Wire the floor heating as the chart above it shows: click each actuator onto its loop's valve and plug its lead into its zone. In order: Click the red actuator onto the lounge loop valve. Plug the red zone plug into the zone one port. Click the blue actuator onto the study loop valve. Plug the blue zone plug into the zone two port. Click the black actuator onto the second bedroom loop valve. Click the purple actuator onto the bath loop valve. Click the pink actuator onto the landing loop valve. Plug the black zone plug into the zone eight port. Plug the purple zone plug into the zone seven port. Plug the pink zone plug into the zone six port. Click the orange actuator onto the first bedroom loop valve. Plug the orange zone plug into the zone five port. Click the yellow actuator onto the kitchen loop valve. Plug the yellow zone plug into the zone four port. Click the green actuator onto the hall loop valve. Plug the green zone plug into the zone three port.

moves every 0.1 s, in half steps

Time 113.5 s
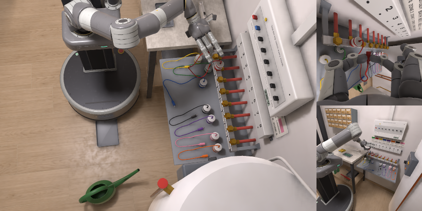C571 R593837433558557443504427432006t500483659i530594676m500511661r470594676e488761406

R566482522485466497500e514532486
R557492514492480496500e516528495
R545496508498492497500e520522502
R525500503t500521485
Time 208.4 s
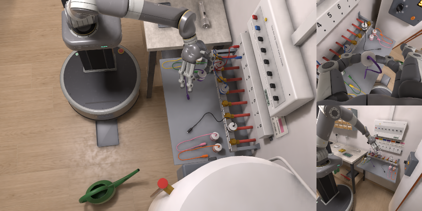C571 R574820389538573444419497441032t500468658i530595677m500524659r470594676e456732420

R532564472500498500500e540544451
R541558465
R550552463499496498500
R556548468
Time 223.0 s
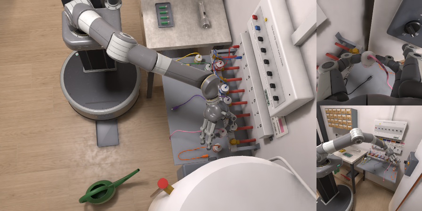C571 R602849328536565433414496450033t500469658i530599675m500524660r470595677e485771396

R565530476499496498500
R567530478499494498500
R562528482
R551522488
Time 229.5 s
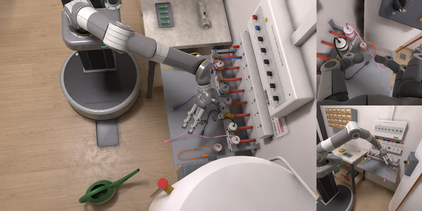C571 R586853346525566429408493461026t500474658i530623659m500524660r470625657e482760402

R452578543503516508500
R461582541505514506500e523522500
R466580537504512505500e524528499
R472580532504512505500e531534501
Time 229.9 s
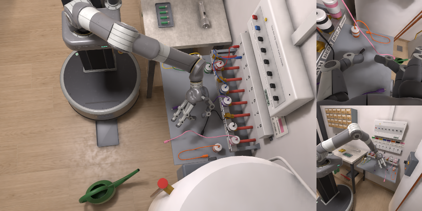C571 R577870355515569429405491471026t500474658i530623659m500524660r470625657e487764403

R479578529502512506500e535540503
R486566524501510504500
R491552517501508502500
R495530509
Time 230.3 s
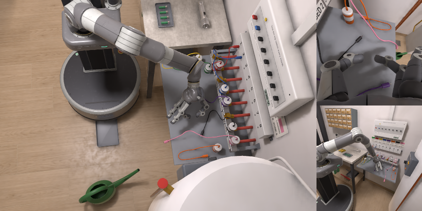C571 R573885360507570429403488478026t500474658i530623659m500524660r470625657e494771404

R498510504501502502500
hold
hold
hold
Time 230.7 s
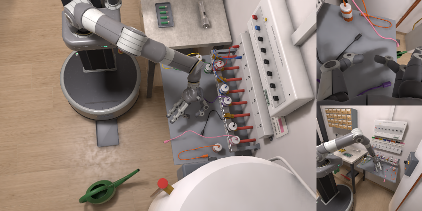C571 R573886360506570429403488479026t500474658i530623659m500523660r470625657e495772404

R512506486t500497500m500503500
R523510471t500496500m500504500
R530514464
R535514460
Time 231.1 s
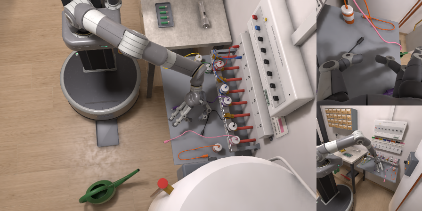C571 R577888355506570429403487479033t500471658i530623659m500527660r470625657e496777403

R536514459
R536516459
R530516461
R524518463
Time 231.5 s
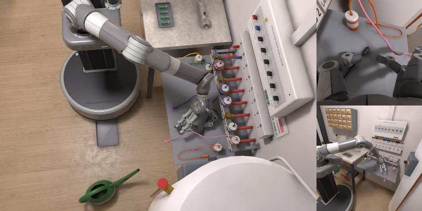C571 R585892346506571429403487480034t500470658i530623659m500527660r470625657e500787402

R516520469
R507522477
R502524486e498524491
R501522494
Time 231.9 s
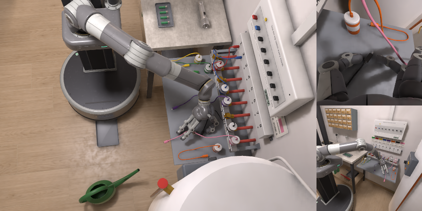C571 R587897341506570429403487479034t500470658i530623659m500527660r470625657e501794401

R499514498
hold
hold
Rt500506501i500502498m500495500
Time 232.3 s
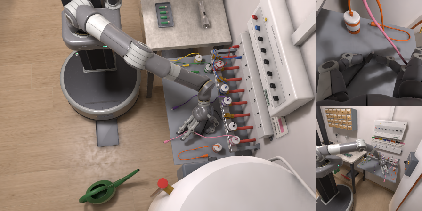C571 R588897340507570429403489479033t500471657i530623659m500527660r470625657e501794400

hold
R497510500m500495500
Rm500495500
Rm500495500
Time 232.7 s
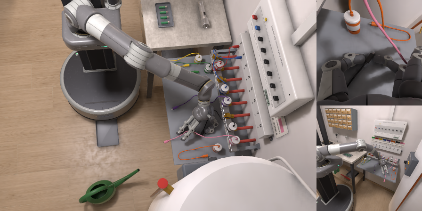C571 R588897340507570429403488479021t500477657i530622659m500521660r470625656e501795401

Rt500496501m500495500
Rm500495500
Rm500495500
Rm500495500
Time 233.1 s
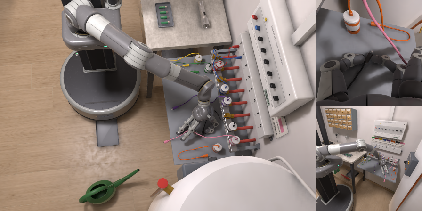C571 R587897340507570429403488479016t500475656i530622659m500515660r470625656e501795400

Rm500495500
Rm500495500
Rm500495500
Rt500500502m500498499
